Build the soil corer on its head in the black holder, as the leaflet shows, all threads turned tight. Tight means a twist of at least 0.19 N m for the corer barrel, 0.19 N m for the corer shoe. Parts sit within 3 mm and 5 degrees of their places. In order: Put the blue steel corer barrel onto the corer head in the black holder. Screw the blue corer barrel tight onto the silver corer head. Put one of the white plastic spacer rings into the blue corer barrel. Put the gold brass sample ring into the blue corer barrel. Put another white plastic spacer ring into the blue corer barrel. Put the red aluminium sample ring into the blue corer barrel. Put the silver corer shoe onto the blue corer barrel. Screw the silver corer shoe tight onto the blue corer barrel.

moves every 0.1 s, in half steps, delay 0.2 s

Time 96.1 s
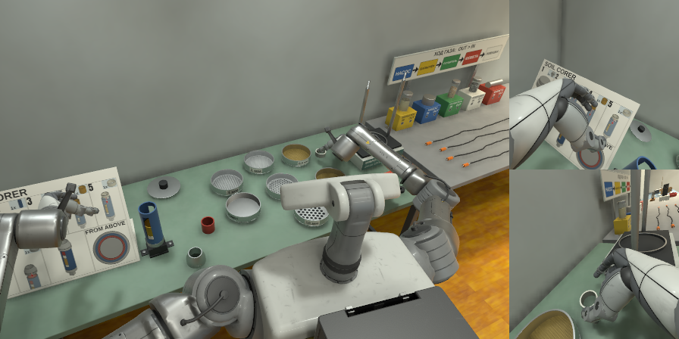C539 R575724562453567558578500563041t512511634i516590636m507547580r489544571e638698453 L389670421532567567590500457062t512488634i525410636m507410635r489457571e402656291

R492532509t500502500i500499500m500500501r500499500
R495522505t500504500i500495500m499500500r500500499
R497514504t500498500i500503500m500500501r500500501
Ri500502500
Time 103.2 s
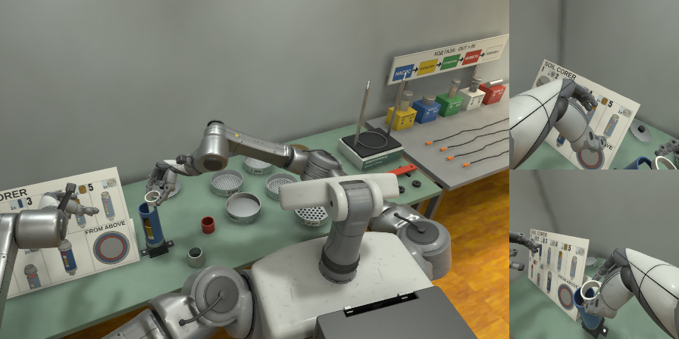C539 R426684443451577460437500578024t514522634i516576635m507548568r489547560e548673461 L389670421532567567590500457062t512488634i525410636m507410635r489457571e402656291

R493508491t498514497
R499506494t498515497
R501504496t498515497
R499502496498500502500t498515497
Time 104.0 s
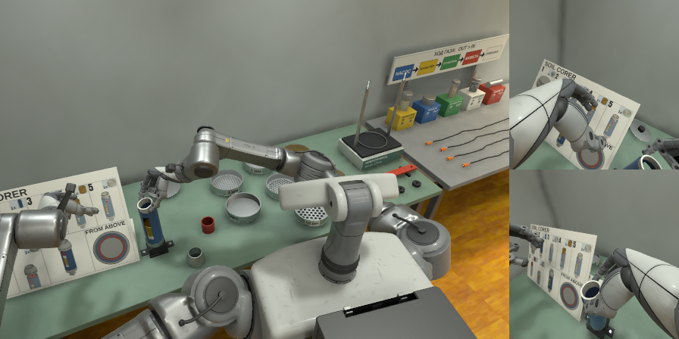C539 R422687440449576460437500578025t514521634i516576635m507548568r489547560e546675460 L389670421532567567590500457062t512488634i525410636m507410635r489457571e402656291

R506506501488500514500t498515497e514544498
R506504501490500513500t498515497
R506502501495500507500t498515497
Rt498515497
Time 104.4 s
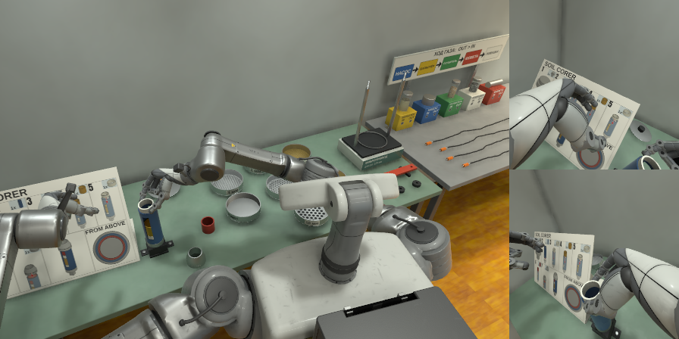C539 R423688441443568454437500578024t514521634i516576635m507548568r489547560e549682460 L389670421532567567590499457062t512488634i525410636m507410635r489457571e402657291

Rt498515497
Rt498515497
Rt498515497
Rt498515497
Rt499511498i502489498
Rt500504500i501496500
R502496498t500499500i499500500
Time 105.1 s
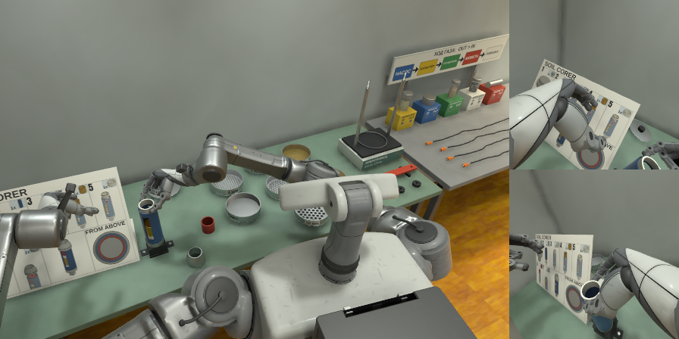C539 R423688441442567454437500578025t514521634i516576635m507548568r489547560e550683460 L389670421532567567590500457062t512488634i525410636m507410635r489457571e402656291

Ri499500500
Rt500499500i500501500
hold
Rt500498500i501503500
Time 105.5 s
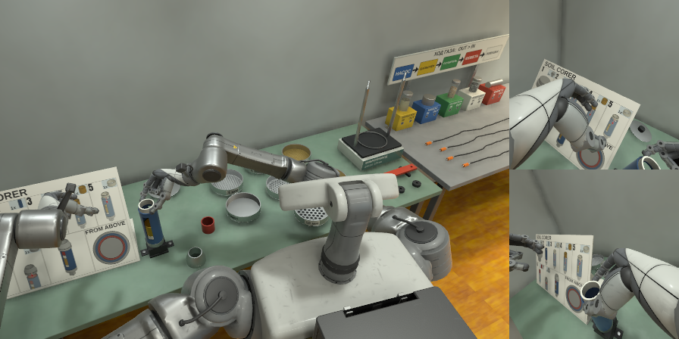C539 R423688441442567454437500578027t513519634i516578636m507548568r489547560e550683460 L389670421532567567590500457062t512488634i525410636m507410635r489457571e402656291

Rt499494500i500508500m500499504r500499503
Ri500508500m500499507r500497506
Rt500497500m500498508r500497507
Rm499500507r500498507
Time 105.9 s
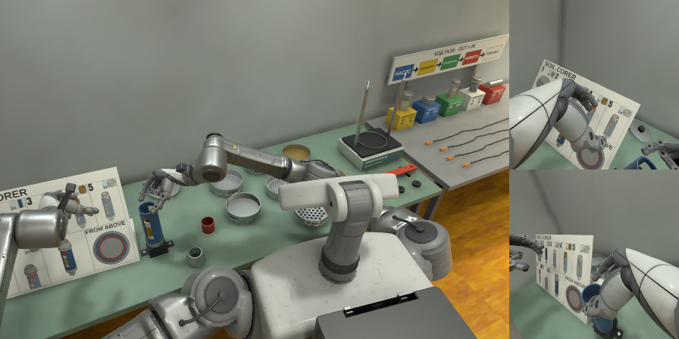C539 R423688441442567454437500578035t513515634i516585636m507547572r489545563e550683460 L389670421532567567590500457062t512488634i525410636m507410635r489457571e402656291

Rm499500505
Rr500500503
hold
Rm500500501
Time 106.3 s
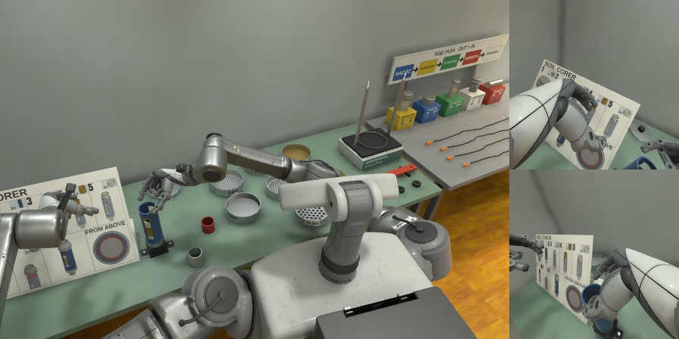C539 R423688441442567454437500578036t513514634i516586636m506547580r489544571e550683460 L389670421532567567590500457062t512488634i525410636m507410635r489457571e402656291

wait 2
R510488504t499497500i500505500
R517480509t499493500i500508500
R531480519t498490500i500510500
R549488526500502500500t498489500i500510500
R563516534500502498500t498490500i500511500e554524517
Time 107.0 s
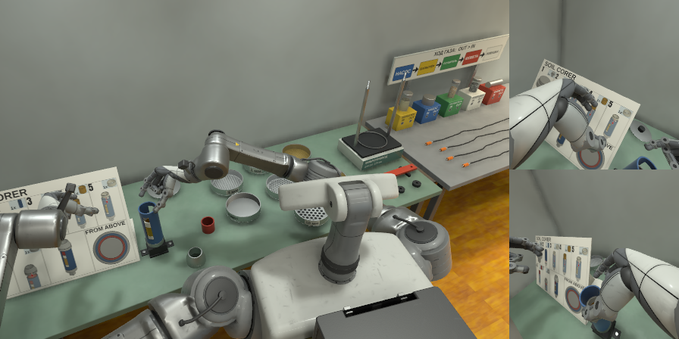C539 R426685443442567454437500578047t512508634i516594636m506547580r489544571e553682462 L389670421532567567590499457062t512488634i525410636m507410635r489457571e402656291

R573544538502502498500t498490500i500511500e567540515
R577560539502504498500e575550510
R577562537
R577562537500502498500
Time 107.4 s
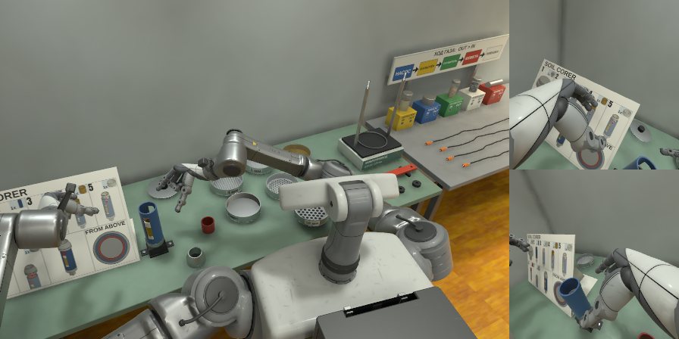C539 R440693451442568456440499580067t509494634i516608635m506547580r489544571e567689465 L389670421532567567590499457062t512488634i525410636m507410635r489457571e402656291

R577562537501502496500
R577562539501504496500
R575560538
R571556536502502498500
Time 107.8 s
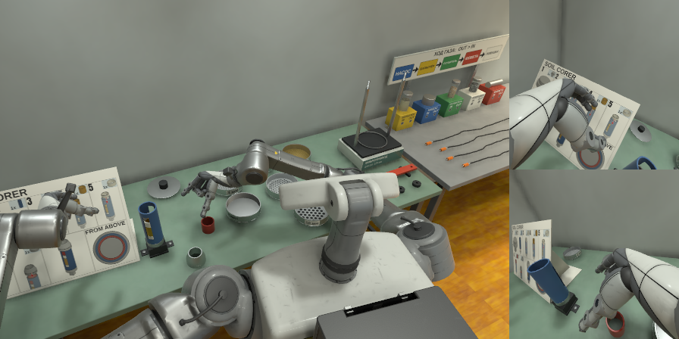C539 R457706459442570458442500581067t509494634i516607636m506547580r489544571e585697465 L389670421532567567590499457062t512488634i525410636m507410635r489457571e402656291

R562550528502502498500e561530487
R545534519500502498500e540524488
R528520513e523514494
R513508506e511504498
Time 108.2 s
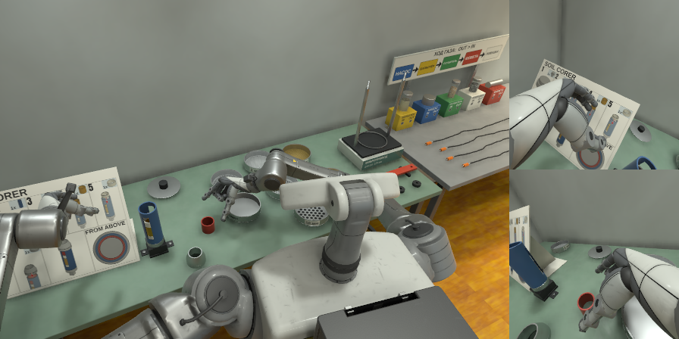C539 R469717466442571460443500582067t509494634i516607636m506547580r489544571e598704463 L389670421532567567590500457062t512488634i525410636m507410635r489457571e402656291

hold
hold
hold
R495506493
R488516488t501504500i500498500
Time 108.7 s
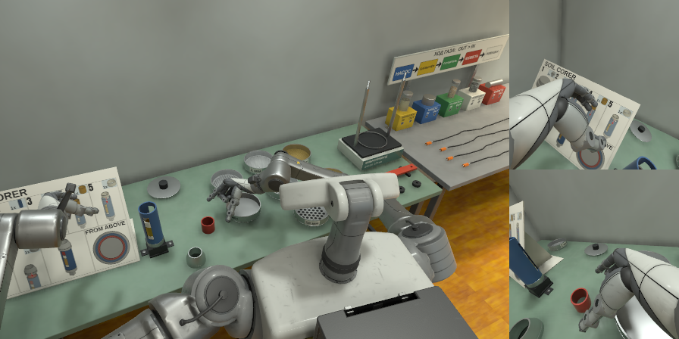C539 R471718467442571460443500582067t509494634i516607636m506547580r489544571e599704463 L389670421532567567590500457062t512488634i525410636m507410635r489457571e402656291

R480528485t501507500i500495500
R475536482t502509499i500493499
R477536482t502509499
R479530482t502509500i500498498
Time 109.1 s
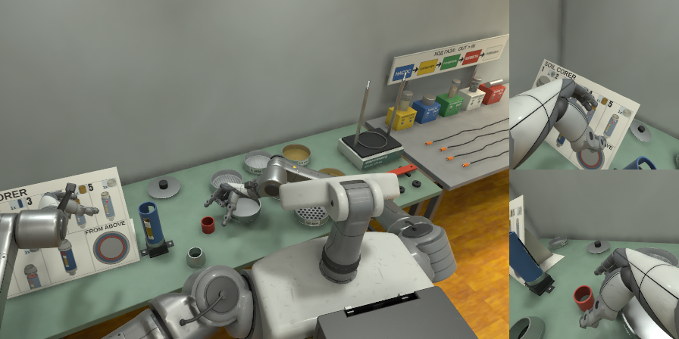C539 R466724464442571460443500582056t510501634i516600638m506547580r489544571e596707461 L389670421532567567590500457062t512488634i525410636m507410635r489457571e402656291

R484522485502502500500t502510500i500497499
R489514490t502510501i500493500
R497506495t502511500i500490500
Rt502509500i500490500
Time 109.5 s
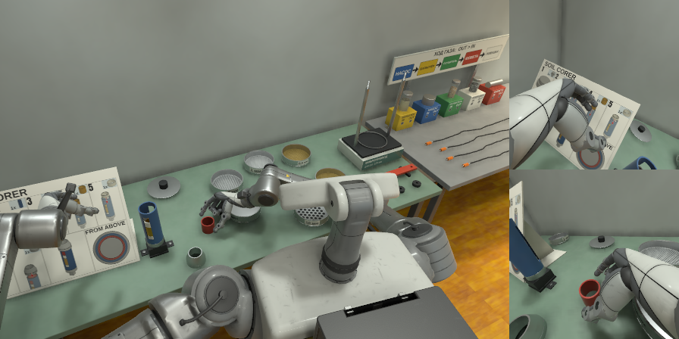C539 R462730461442571460443500582041t512513634i516594635m506547580r489544571e592710459 L389670421532567567590500457062t512488634i525410636m507410635r489457571e402656291

Rt501508500i500490500
Rt501507500i500489500
Rt501506500i500489500
Rt499497500i500499500
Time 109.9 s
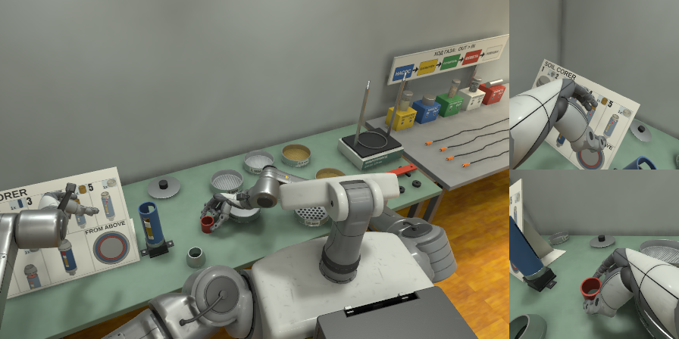C539 R462730461442571460444500583025t514523634i516582636m506547580r489544571e592711459 L389670421532567567590500457062t512488634i525410636m507410635r489457571e402656291

Rt500504499i501494499m500500499r500500499
R502496498t500512497i501488497m500500496r500500497
R502486498t501516496i501485496
R500470498t501515497m500500497r500500497
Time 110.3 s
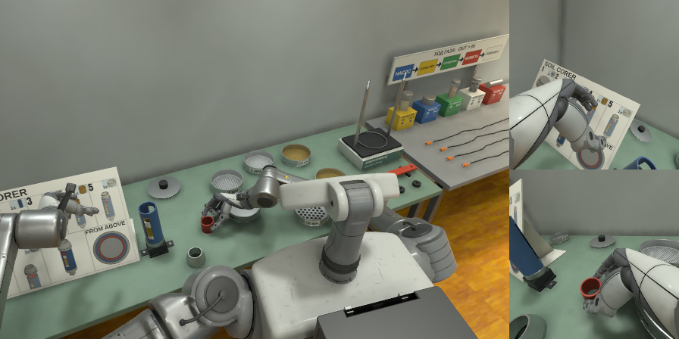C539 R462730461442571460444500583024t514523634i517579635m506547579r489544570e592710459 L389670421532567567590500457062t512488634i525410636m507410635r489457571e402656291

R489446492t501518496i502483496m500500497r500500497
R476424486500498498500t501517496i502483497m500500497r500500497
R457414477500496498500t501517496m500500497r500500497
R444410471503496496500t501517497m500500497r500501497e424446516
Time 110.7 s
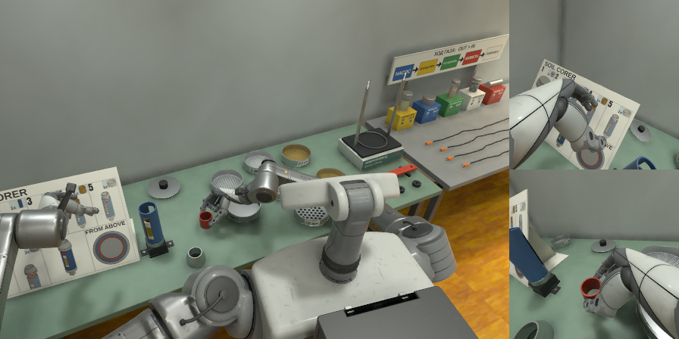C539 R460720460442571460443500582023t514524634i516578635m507547574r489544566e588705462 L389670421532567567590500457062t512488634i525410636m507410635r489457571e402656291

R438408468503496496500t501517496m500500497r500501497
R438408468503496496500t501517496m501500497
R440410468502496498500t501517496m500501497r500501498
R440410468502496498500t501517496m500501498
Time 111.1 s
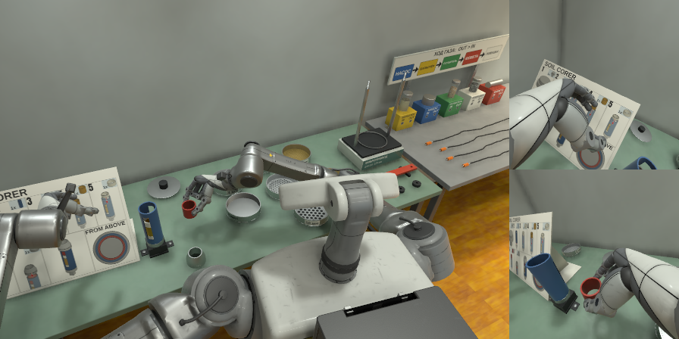C539 R447701454446573459441501580022t514524634i516579635m507547570r489545562e572692465 L389670421532567567590500457062t512488634i525410636m507410635r489457571e402656291

R444416471504496499500t501517496m500501499r499501499
R452426472504496499500t501517496m500501499r499501499e433448487
R467446480t501517496e451464488
R480464487500498500500t501517496
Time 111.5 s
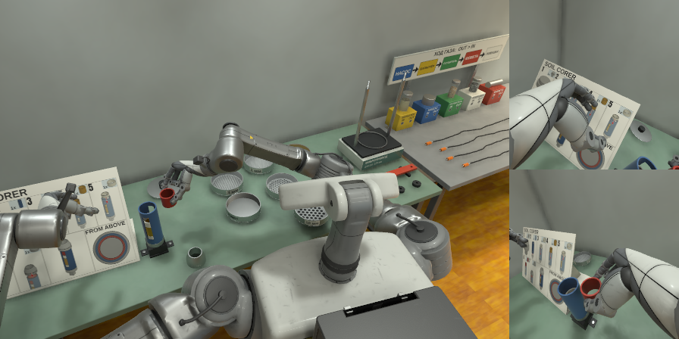C539 R435684448448575459438500578023t514524634i516579635m507548568r489546561e557678464 L389670421532567567590500457062t512488634i525410636m507410635r489457571e402656291

R493482495t500517496
Rt500517496
Rt500517496
R502498498t500517496
